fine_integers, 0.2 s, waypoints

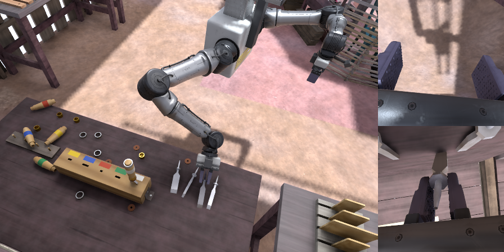R 254 -682 67, 29 -75 -59, 93 36 0, 20. L 449 3 265, 0 0 -100, 0 -100 0, 94. Base. Camera 381 -1112 983, -29 54 -79, 84 53 6
25350,-68224,6719,12920,18870,-6527,1994,44864,293,26501,-31415,-4,3,9400,0,0,0

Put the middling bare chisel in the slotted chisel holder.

25405,-68377,7021,12926,18863,-6530,1870,44884,254,26488,-31415,-5,1,9400,0,-5,2
